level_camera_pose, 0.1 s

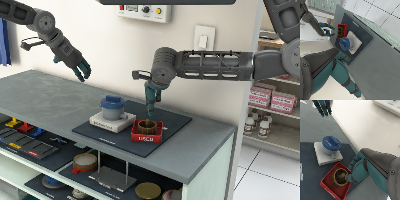R 18 461 1043, -4 100 4, -13 -5 99, 9, tips 15 29 125, 15 64 126, 6 43 70, -10 40 66. L -267 374 1166, -12 67 73, -87 -43 25, 96, tips 15 12 123, 21 -104 125, 4 -107 125, -13 -107 122. Base. Camera 1422, 2 38 93, 100 -4 0
R505615511496600504487495599009t500500500i500500500m500500500r500500500 L433593541488567573413457525096t500500500i500500500m500500500r500500500 B500500500

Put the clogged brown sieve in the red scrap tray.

R507609512489599513499487599009t500499500i499500500m500500502 Lt501499500i500498500m500499500
